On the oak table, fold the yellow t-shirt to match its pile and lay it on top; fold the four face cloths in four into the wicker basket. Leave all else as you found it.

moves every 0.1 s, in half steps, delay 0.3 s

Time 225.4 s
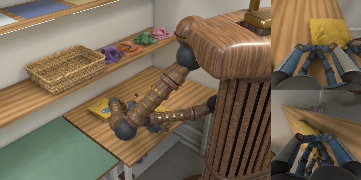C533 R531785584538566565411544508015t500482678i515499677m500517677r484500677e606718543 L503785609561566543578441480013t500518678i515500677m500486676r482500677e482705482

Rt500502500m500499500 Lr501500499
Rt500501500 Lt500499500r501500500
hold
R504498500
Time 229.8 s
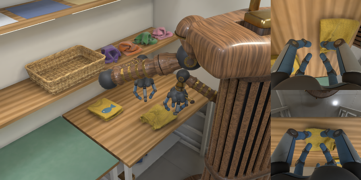C533 R556768599488598512401488497050t500465679i535500679m500535679r465500679e654738553 L509764631506600494600494502050t500535679i535500679m500465679r466500679e460673544

R506500500498500502500 L508500506500534498500e500484522
R510502502 L512502516502570498500e500470542
R512502504498500500500 L514504520502580498500e504470546
R514502504496500500500 L516504518500580498500e506474544
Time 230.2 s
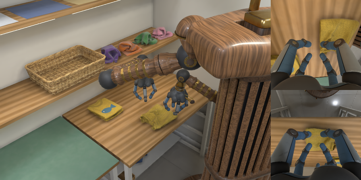C533 R556768599488598512401488497050t500465679i535500679m500535679r465500679e654738554 L509764631506600494600494498050t500535679i535500679m500465679r466500679e460673544

R514502504496500502500 L516502516500582496500e508476542
R514504504496500502500 L514502516500582496500e510478540
R514504504496500502500 L514502514500580496500e510478538
R514504504496500502500 L516506514500580496500e512480540
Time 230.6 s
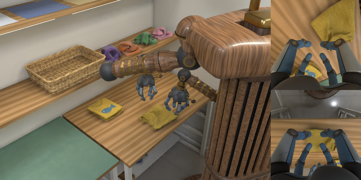C533 R558769600487599509401487498050t500465679i535500679m500535679r465500679e656738554 L512766636503600491580492441050t500535679i535500679m500465679r466500679e460666553

R514504504496500502500 L516506516500582496500e514482540
R514506506494500502500 L518504514498582494500e516486538
R512506508494500502500 L518506512498580494500e518488538
R512506508496500502500 L518506512498580494500e518488538
